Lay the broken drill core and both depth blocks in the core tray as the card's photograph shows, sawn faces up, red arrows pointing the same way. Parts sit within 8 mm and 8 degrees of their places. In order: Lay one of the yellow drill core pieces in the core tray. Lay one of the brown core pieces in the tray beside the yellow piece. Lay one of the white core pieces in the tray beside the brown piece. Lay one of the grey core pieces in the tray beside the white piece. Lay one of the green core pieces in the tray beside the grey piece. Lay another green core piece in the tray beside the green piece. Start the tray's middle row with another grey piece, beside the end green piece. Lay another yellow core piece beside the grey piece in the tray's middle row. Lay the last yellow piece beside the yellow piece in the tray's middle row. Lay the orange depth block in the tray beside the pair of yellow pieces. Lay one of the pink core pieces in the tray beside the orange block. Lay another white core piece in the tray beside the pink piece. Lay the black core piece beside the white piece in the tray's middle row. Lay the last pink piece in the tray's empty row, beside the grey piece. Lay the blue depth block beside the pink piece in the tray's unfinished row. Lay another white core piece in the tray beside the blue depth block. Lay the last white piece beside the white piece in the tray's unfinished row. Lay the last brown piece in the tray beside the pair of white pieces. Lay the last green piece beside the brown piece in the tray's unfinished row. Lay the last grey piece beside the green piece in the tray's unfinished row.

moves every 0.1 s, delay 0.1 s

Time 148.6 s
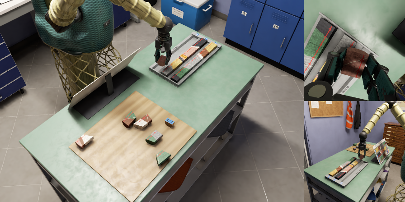C551 R514779558500600500410500543047e436640519

R487511515500520500500e510483538
R492510508500511500500e510490529
R496516503e515498523
R499522500500501500500e519503522
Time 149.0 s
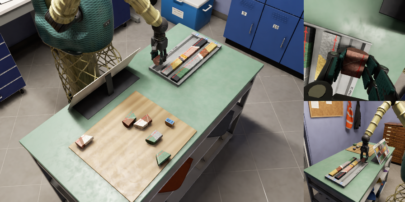C551 R509785564500600500425500566047e441633535

R500520500e517504518
R500512500e512503513
R500504500e506501507
Re501500503
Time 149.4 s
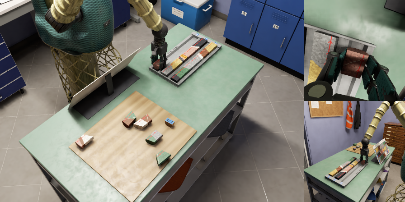C551 R510793564499600500425499566047e448634543

R500500500
hold
R499499500
R497502497
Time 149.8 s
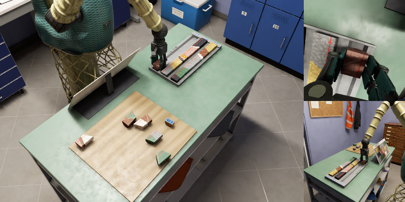C551 R509793564500600500425500566047e449634544

R494505494500501500500e502498506
R495505495e503498510
R497504497500500500512e503499509
Re502499505
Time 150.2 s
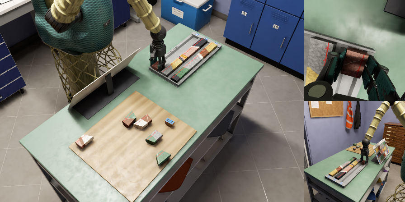C551 R508795562500600501425499566051e450634547

hold
R499500500
R499499501
R500489501
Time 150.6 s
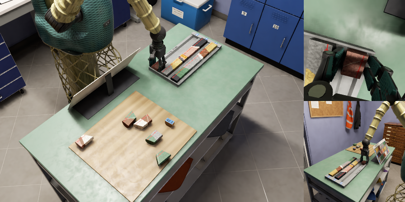C551 R507795562500600501425499566059e450634547

R501477499500500500497e482489495
R505471491e477489488
R510472481e478493482
R518477467500500500500e482501473
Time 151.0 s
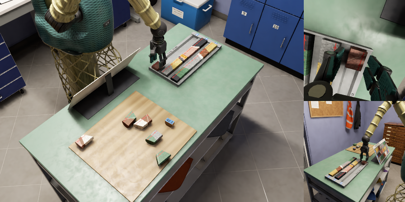C551 R509784558500600501425500566056e441630543

R524481454499499500500e487508466
R525490446e493515464
R524497441500499500500
R520501439500498500500
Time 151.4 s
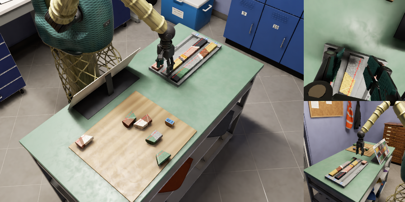C551 R520779535500600501424499565056e437636526

R517501438e496520467
R514500438499499499500e494520467
R510500436499499499500e493520469
R506501436499499500500e492521471
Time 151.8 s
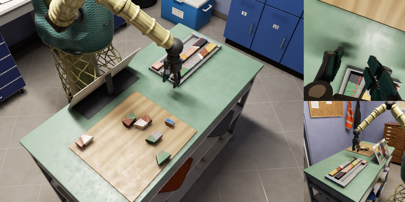C551 R526779507500600501423499564056e434645511

R504502436499499500500e491521472
R500503436499499500500e490521472
R496505438499498499500
R494508444
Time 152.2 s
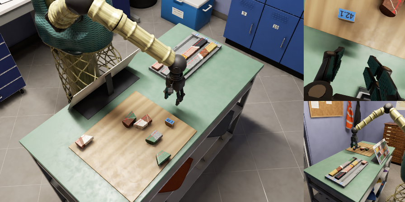C551 R526780478500600501421500562056e429655498

R493509453e493519481
R495507468
R497506483499499500500
R499503493
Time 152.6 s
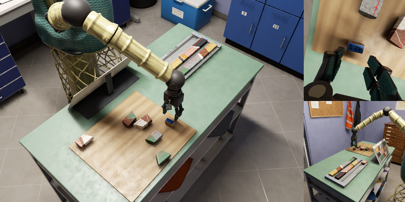C551 R524784463500600501421500561056e427661492

hold
hold
R499509501500498500500
R498518500500497501500
